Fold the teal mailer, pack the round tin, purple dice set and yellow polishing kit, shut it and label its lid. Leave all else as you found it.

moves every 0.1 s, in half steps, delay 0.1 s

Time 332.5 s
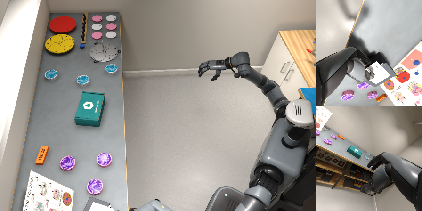C552 R588797541469595506406469516062t517507624i527586625m506586624r484586621e690822544 L464866364406518528483402505012t517468623i525439625m506439624r487459566e587813326

Lt502489496
Lt502489497
Lt502489496
Lt502490496
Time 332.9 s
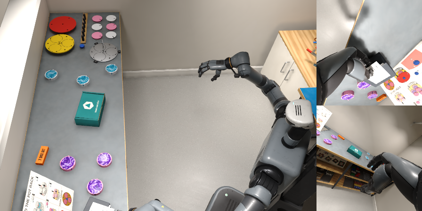C552 R588797541469595506406469516062t517507624i527586625m506586624r484586621e690822544 L464866364406518528483402505003t519458621i525438624m506438625r487460567e587813326

Lt502491496
Lt502492496
Lt502493497
hold
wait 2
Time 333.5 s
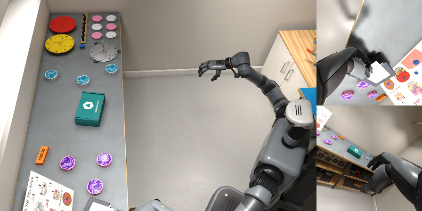C552 R588797541469595506406469516062t517507624i527586625m506586624r484586621e690822544 L464866364406518528483402505000t520451618i525438625m506438625r487460567e587813326

L502492499
L504480499
L511464496m500502499
L518452494
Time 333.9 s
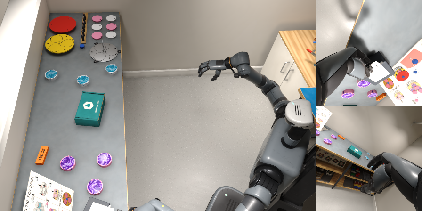C552 R587798541469595506406469516062t517507624i527586625m506586624r484586621e690822544 L465863364406518528483402505000t521449618i525436625m506437625r487460567e587811325

L524446495t500497499
L522448495i500503499e519458482
L511468496t500497499
L502490499
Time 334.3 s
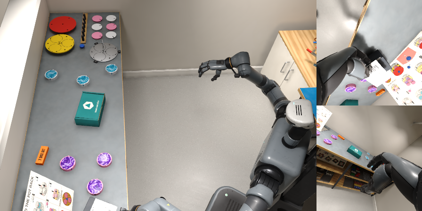C552 R588797541469595506406469516062t517507624i527586625m506586624r484586621e690822544 L469852363406518528483402505000t521448617i525436625m506438625r487460567e591802321

hold
hold
L528492536499502498500
L555484569497504495500
